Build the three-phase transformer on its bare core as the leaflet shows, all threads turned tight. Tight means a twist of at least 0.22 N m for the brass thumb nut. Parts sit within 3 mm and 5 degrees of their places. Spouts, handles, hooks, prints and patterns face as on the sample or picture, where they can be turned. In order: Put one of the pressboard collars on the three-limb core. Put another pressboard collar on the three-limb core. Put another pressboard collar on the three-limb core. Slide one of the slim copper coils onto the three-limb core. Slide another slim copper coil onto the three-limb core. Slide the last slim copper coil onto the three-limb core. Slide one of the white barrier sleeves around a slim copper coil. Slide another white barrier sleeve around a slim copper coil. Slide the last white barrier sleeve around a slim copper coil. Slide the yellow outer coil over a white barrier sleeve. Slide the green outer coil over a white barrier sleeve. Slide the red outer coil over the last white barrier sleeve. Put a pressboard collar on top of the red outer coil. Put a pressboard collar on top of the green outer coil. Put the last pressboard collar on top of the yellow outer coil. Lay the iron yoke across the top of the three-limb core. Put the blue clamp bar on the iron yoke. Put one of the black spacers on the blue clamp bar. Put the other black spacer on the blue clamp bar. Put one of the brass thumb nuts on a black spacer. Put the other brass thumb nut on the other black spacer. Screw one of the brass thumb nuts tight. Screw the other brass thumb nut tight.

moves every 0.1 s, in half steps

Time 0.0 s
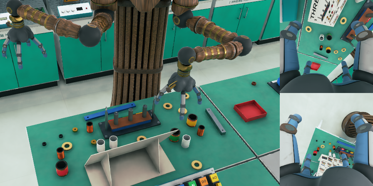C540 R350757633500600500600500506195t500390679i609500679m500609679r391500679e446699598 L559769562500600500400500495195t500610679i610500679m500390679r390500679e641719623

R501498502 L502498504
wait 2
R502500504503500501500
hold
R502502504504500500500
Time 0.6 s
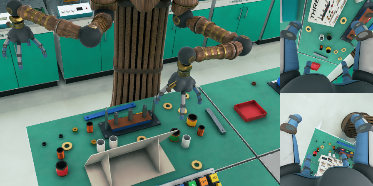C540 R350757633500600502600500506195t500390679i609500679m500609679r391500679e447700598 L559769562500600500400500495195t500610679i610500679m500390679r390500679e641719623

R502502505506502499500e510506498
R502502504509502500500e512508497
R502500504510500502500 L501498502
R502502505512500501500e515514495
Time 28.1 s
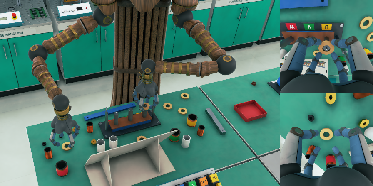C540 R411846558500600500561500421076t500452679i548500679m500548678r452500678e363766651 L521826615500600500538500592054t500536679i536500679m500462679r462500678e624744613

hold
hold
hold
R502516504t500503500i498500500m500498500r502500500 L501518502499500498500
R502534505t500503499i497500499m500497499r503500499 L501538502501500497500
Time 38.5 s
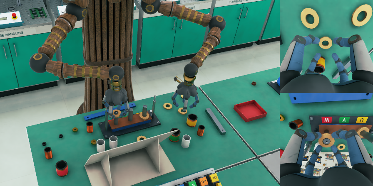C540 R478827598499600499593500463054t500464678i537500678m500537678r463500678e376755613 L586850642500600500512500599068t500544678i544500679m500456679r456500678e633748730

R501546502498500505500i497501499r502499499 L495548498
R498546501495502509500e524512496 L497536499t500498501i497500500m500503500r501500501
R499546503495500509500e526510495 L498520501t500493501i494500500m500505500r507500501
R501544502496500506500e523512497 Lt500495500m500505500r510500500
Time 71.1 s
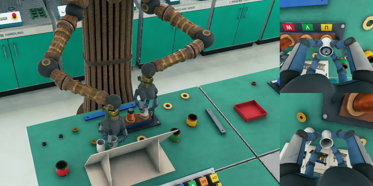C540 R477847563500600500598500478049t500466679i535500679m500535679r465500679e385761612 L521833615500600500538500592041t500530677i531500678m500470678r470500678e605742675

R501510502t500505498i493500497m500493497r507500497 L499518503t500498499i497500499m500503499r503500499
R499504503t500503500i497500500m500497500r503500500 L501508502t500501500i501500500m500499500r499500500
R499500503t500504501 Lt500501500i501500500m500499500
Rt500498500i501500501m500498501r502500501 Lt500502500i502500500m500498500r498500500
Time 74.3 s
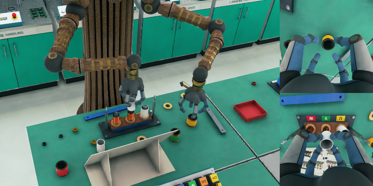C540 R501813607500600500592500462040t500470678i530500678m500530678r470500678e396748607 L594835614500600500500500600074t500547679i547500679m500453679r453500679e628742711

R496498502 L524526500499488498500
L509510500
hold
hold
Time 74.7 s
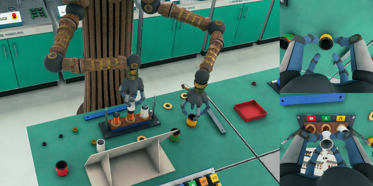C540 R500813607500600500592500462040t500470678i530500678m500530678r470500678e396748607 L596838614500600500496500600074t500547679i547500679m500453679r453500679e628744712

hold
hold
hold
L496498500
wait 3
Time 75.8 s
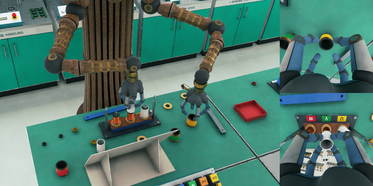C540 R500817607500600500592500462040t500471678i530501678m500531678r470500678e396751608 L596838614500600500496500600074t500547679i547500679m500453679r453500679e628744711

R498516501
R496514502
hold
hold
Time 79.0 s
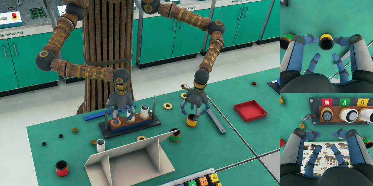C540 R485816579500600501592500462061t500460678i540500679m500540679r460500679e385747609 L596838614500600500496500600074t500547679i547500679m500453679r453500679e628744711

R433538431
R433546438
R430552441
R435554447e479522511
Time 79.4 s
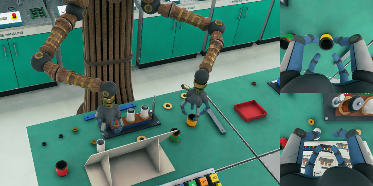C540 R469827563500600501592500462061t500460678i540500679m500540679r460500679e377752612 L596838614500600500496500600074t500547679i547500679m500453679r453500679e628744712

R438554453e482518510
R451544463
R464532477 L499498503
R482516488
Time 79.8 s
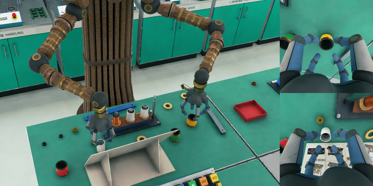C540 R460836556500600501592500462061t500460678i540500679m500540679r460500679e373755614 L596838614500600500496500600074t500547679i547500679m500453679r453500679e628744712

R492504497
hold
R499498503
hold
R499508503
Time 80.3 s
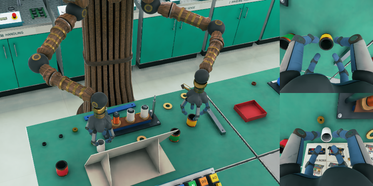C540 R459837556500600500592500462061t500460678i540500679m500540679r460500679e373756615 L596838614500600500496500600074t500547679i547500679m500453679r453500679e628744712

R499524503
R499536503
R499540503i499500500m500499500r501500500
R501534502t500505501i494500500m500493500r506500500
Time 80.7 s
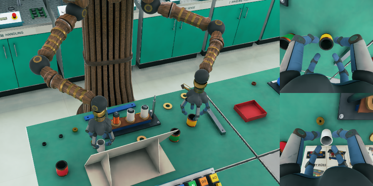C540 R459844556500600500592500462060t500460678i540500679m500540679r460500679e374760615 L596838614500600500496500600074t500547679i547500679m500453679r453500679e628744712

R499526503t500511501i488500500m500488500r512500500e511512500
R499516503t500511500e510504498
R498508501t500504498i494500498m500494498r506500498
Rt500506496i489500495m500489495r511500495
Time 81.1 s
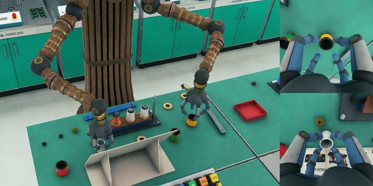C540 R459848556500600500592500462042t500469679i531500679m500531679r469500679e375761615 L596838614500600500496500600074t500547679i547500679m500453679r453500679e628744712

Rt500510495i484500492m500484492r516500492
hold
Ri486500494m500486494r514500494
hold
R500486504
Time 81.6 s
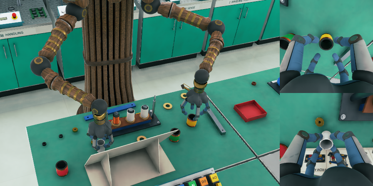C540 R459848556500600500592500462040t500470678i530500678m500530678r470500678e375761616 L596838614500600500496500600074t500547679i547500679m500453679r453500679e628744712

R502464504
R506438508
R513416520e500462489
R523408533e501456488
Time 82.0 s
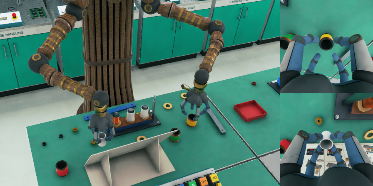C540 R461836558500600500592500462040t500470678i530500678m500530678r470500678e373756615 L596838614500600500496500600074t500547679i547500679m500453679r453500679e628744712

R532408543e510458487
R539412553e514462487
R544418560e519468487
R546428569e523474488
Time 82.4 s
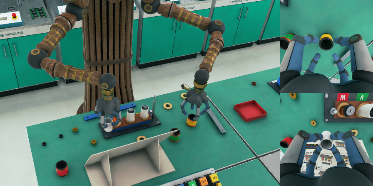C540 R469817568500600499592500461040t500470678i530500678m500530678r470500678e374747612 L596838614500600500496500600074t500547679i547500679m500453679r453500679e628744712

R546438576e521474489
R542454582
R534468583
R523488577
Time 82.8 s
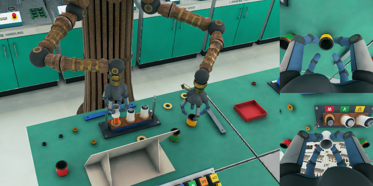C540 R479806588500600499592500462040t500470678i530500678m500530678r470500678e377743611 L596838614500600500496500600074t500547679i547500679m500453679r453500679e628744712

R507510567
R496524552
R490526537e493516505
R490518522
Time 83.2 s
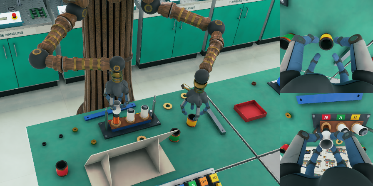C540 R479811597500600500592500462040t500470678i530500678m500530678r470500678e376746612 L596838614500600500496500600074t500547679i547500679m500453679r453500679e628744712

R493508510
hold
hold
R498514501
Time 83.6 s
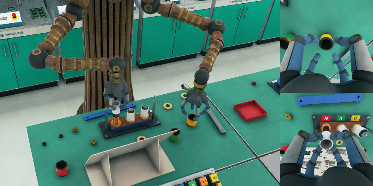C540 R479812598500600500592500462040t500470678i530500678m500530678r470500678e375747612 L596838614500600500496500600074t500547679i547500679m500453679r453500679e628744712

R498530501
R498530501
R498524501
R497520503
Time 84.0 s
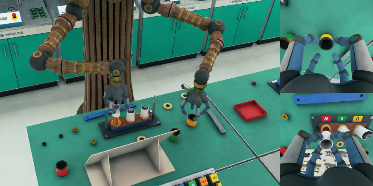C540 R479818598500600500592500462040t500470678i530500678m500530678r470500678e375751613 L596838614500600500496500600074t500547679i547500679m500453679r453500679e628744712

R497516503
hold
R498500501
hold
hold
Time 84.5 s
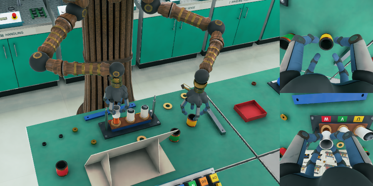C540 R479820598500600500592500462040t500470678i530500678m500530678r470500678e375752613 L596838614500600500496500600074t500547679i547500679m500453679r453500679e628744712

R498518501 L498514501
R498536501e505516502 L498530501
R499546503e503518503 L498540501
R499544503 L498538501t500497500i497500500m500503500r504500500
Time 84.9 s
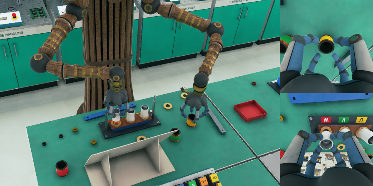C540 R479828598500600500592500462040t500470678i530500678m500530678r470500678e376755613 L596845614500600500496500600074t500547679i547500679m500453679r453500679e628747711

R496540502 L498530501t500491500i491500500m500509500r509500500
R496532502t500506497i489500495m500489495r511500495 L499522503t500497499i498500499m500502499r502500499
R498520501t500502500i496500499m500496499r504500499 L499512503t500495499i493500498m500507498r507500498
R499508503t500499500i501500500m500501500r499500500 Lt500498500i497500500m500502500r503500500
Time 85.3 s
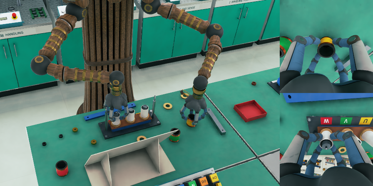C540 R479834598500600500592500462041t500469679i530500679m500530679r470500679e376759614 L596849614500600500496500600061t500540678i540500678m500460678r460500678e627750710

Rt500499500i501500500m500501500r499500500 L498498501t500496501i497500501m500503501r504500501
Rt500498500i502500500m500502500r498500500 Lt500496501i502500501m500503501r503500501
Rt500498500i502500500m500502500r498500500 Lt500501500m500504500r504500500
Rt500494500i506500500m500507500r494500500 Lt500497498i494500498m500504498r505500498
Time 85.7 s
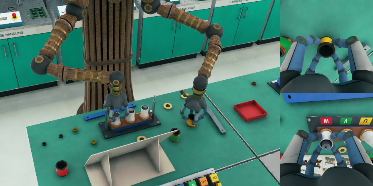C540 R479834598500600500592500462046t500467679i533500679m500533679r467500679e376759614 L596849614500600500496500600058t500539679i541500679m500462679r462500679e627750710

R498500501t500493500i508500500m500508500r493500500 Lt500492497i488500496m500509496r510500496
Rr494500500 Lt500488495i484500494m500514494r514500493
Lt500489496r514500494
R499496503
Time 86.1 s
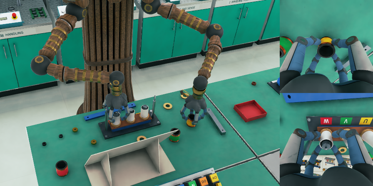C540 R479835598500600500592500462060t500460679i540500679m500540679r461500679e376759614 L596849614500600500496500600055t500537678i538500678m500463678r463500678e627750710

R498480501r499500500
R496458502 L496492502
R496432502e502464490 L494478501500504500500
R498410501t500497500i502500500m500503500r497500500e505450487 L486460497500508500500
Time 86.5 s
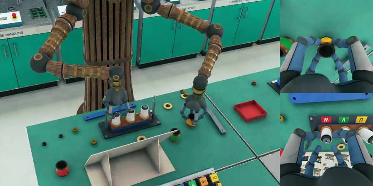C540 R479824598500600500592500462060t500460679i540500679m500540679r460500679e375755614 L596847614500600500498500600055t500537678i538500678m500463678r463500678e627750710

R491400495t500493500i507500500m500507500r493500500e501446488 L465438489500512500500
R485404487e499452492 L444422483500514500500
R475420474e488456497 L429416477500514500500
R467438464 L420420476500512500500
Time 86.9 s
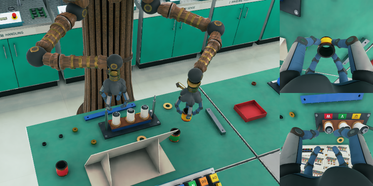C540 R476806595500600500592500462073t500453679i546500679m500546679r454500679e373743612 L586834610500600500507500600055t500537678i538500678m500463678r463500678e626742705

R457458451 L415424476500512500500
R447476440 L412428479500512500500
R439494431 L409432481500512500500e469478444
R434510424 L405434483500510500500
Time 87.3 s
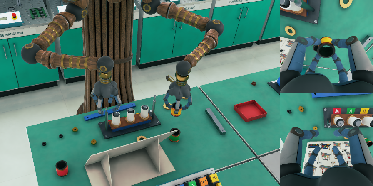C540 R466800582500600500592500462074t500453679i547500679m500547679r453500679e366740614 L567819605500600500516500599055t500537678i538500678m500463678r463500678e621735694

R433524422e476504510 L403438488501510502500
R433530422 L400444491501512502500
R436534423 L399454498500514500500
R437538425 L398462506500514500500i486502495m499513495
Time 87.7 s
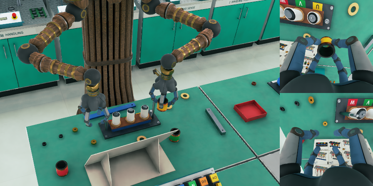C540 R450808562500600501592500462074t500453679i547500679m500547679r453500679e361742617 L542807603500600500526500597055t500537678i538500678m500463678r463500678e613729683

R437540427e499512503 L405478518500512500500
R440542428e503510501 L414492529501512502500
R441544430e508516499 L428512540501512502500
R441546430e514520496 L445528548498512501500
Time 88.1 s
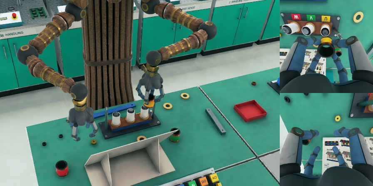C540 R436818546501600501592500462074t500453679i547500679m500547679r453500679e360745618 L525807609501600500535500594055t500537679i538500678m500463678r463500678e606728675

R442546427e519516494 L465530544498510501500
R443548429 L480524535501506502500
R443548431 L492514521
R443548431
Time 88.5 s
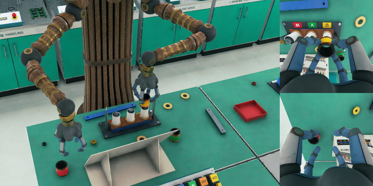C540 R423828529501600501592500462074t500453679i547500679m500547679r453500679e364749617 L520813615500600500538500592055t500537679i538500679m500463678r463500678e606731675

R447544434
R452540440
R464532453
R475522467
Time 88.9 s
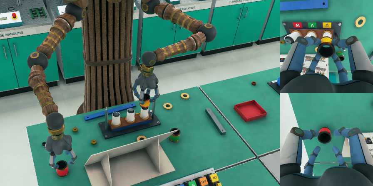C540 R413836518501600501592500462074t500453679i547500679m500547679r453500679e373752614 L520813615500600500538500592055t500537679i538500679m500463678r463500678e606732675

R489510485
hold
hold
R502496504
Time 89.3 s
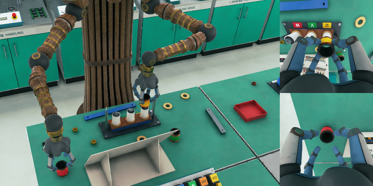C540 R411838516500600500592500462074t500453679i547500679m500547679r453500679e375753613 L520813615500600500538500592055t500537679i538500679m500463678r463500678e606732675

hold
L503496503
R506496504 L506496504
hold
L502496504
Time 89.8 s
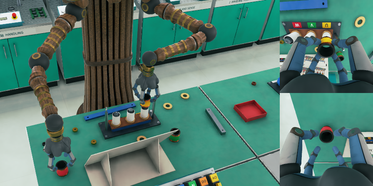C540 R412838515500600500592500462074t500453679i547500679m500547679r453500679e375753613 L521813615500600500538500592055t500537679i538500678m500463678r463500678e606732675

hold
hold
L503510503
L505524502
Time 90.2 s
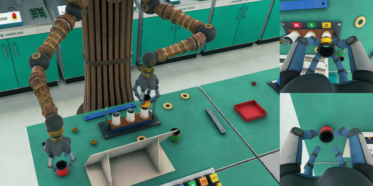C540 R412838515500600500592500462074t500453679i547500679m500547679r453500679e375753613 L521815616500600500538500592055t500537679i538500679m500463678r463500678e606732675

L503524503
L502518504
L502514504
L501510502
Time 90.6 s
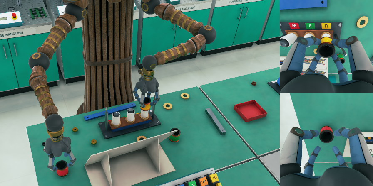C540 R412838515500600500592500462074t500453679i547500679m500547679r453500679e375753613 L522820615500600500538500592055t500537679i538500679m500463678r463500678e606735675

L501504502
hold
hold
hold
L502514504
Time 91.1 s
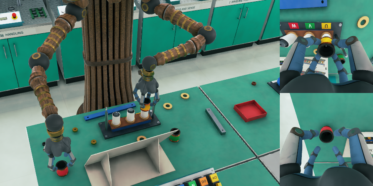C540 R412838515500600500592500462074t500453679i547500679m500547679r453500679e375753613 L522821615500600500538500592055t500537679i538500679m500463678r463500678e606736675

L502534504e495530498
L501546502
L499546503
L501540502
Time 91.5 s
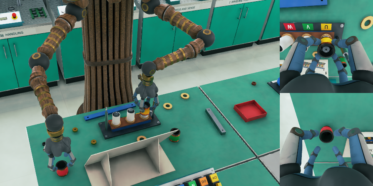C540 R412838515500600500592500462074t500453679i547500679m500547679r453500679e375753613 L521830615500600500538500592055t500537679i538500679m500463678r463500678e605742675

L502536504t500492497i489502496m499509497r510501496
L502522504t500497499i496501499m500503499r504500499
Lt500501500i501500500m500499500r499500500
L502500504t500501500m500499500r499500500
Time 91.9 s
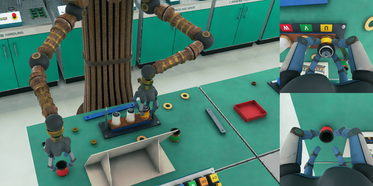C540 R412838516500600500592500462074t500453679i547500679m500547679r453500679e375753613 L521835615500600500538500592057t500538679i539500679m500462678r462500679e605744675

Lt500502500i502500500m500498500r498500500
Lt500502500i502500500m500498500r498500500
Lt500506500i506500500m500494500r494500500
Lt500507500i507500500m500493500r492500500
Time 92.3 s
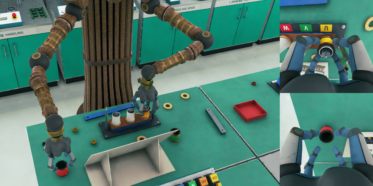C540 R412838515500600500592500462074t500453679i547500679m500547679r453500679e375753613 L522836616500600500538500592063t500541679i542500679m500459679r459500679e605744675

Lt500506500
L501484502
L501464502
L502436504
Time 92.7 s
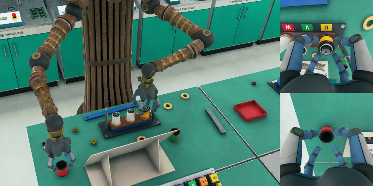C540 R412838515500600500592500462074t500453679i547500679m500547679r453500679e375753613 L521831616500600500538500592074t500547679i547500679m500453679r453500679e605742675

L502412504500498500500e504458498
L507400497500494500500e504456500
L514402492500490500500
L526418484500488500500
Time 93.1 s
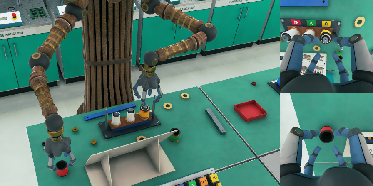C540 R412838516500600500592500462074t500453679i547500679m500547679r453500679e375753613 L524810614500600499533501594075t500547679i547500679m500453679r453500679e607732676

L536442478500488500500
L547470468501488502500
L558492459502486499500
L569516452500486500500
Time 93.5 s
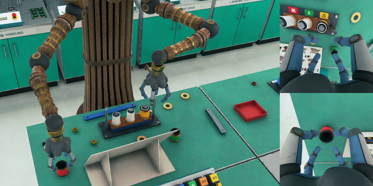C540 R412838516500600500592500462074t500453679i547500679m500547679r453500679e375753613 L534805606500600500524500597075t500547679i547500679m500453679r453500679e609727678

L573536448500486500500
L577552447500488500500
L573562448497488499500
L570570452497488499500
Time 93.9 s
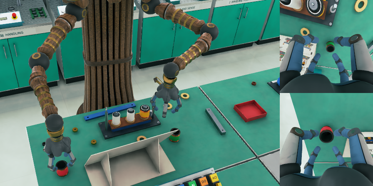C540 R412838515500600500592500462074t500453679i547500679m500547679r453500679e375753613 L550817594500600501514499599075t500547679i547500679m500453679r453500679e610733679

L568574455497488499500
L562576457497490499500
L557574462497492499500e480554485
L545562469497492499500
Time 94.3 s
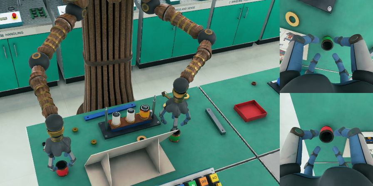C540 R412838515500600500592500462074t500453679i547500679m500547679r453500679e375753613 L564833584499600501507499600075t500547679i547500679m500453679r453500679e608742678

L531546480497494499500
L517524488
L507508497
hold
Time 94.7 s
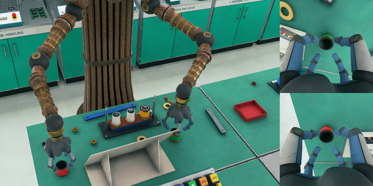C540 R412838515500600500592500462074t500453679i547500679m500547679r453500679e375753613 L567838582499600500505500600075t500547679i547500679m500453679r453500679e606746677

L500498504499500498500
hold
hold
hold
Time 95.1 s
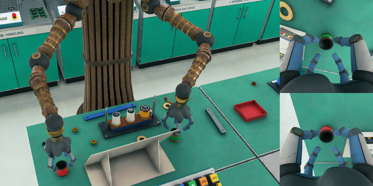C540 R412838515500600500592500462074t500453679i547500679m500547679r453500679e375753613 L567838582500600500505500600075t500547679i547500679m500453679r453500679e606746677

L499516503
L499532503
L499540503
L501536502t500497500i497500500m500502500r503500500
